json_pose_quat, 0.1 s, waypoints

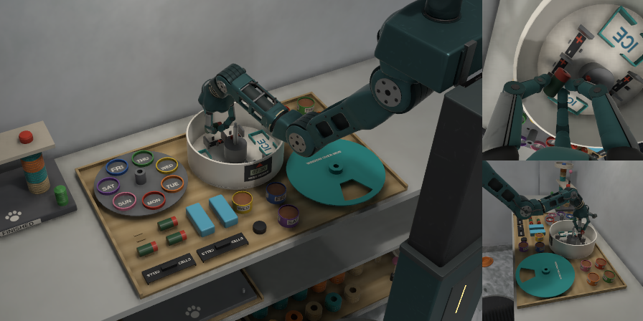R 650 39 97, 9 -2 -100, -99 11 -10, 19, tips 0 -31 155, 11 6 152, -8 5 153. Base. Camera -566 960 1333, 57 -48 -67, -64 -77 0
{"arm": {"position": [0.650, 0.039, 0.097], "rotation": [0.027, -0.665, 0.745, -0.040], "gripper": 0.019, "thumb": [0.000, -0.031, 0.155], "index": [0.011, 0.006, 0.152], "middle": [-0.008, 0.005, 0.153]}, "base": [0.000, 0.000, 0.000]}

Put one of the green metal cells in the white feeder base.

{"arm": {"position": [0.653, 0.033, 0.084], "rotation": [0.032, -0.664, 0.746, -0.044], "gripper": 0.004, "thumb": [0.000, -0.022, 0.153], "index": [0.009, 0.006, 0.151], "middle": [-0.007, 0.004, 0.153]}, "base": [0.000, 0.000, 0.001]}
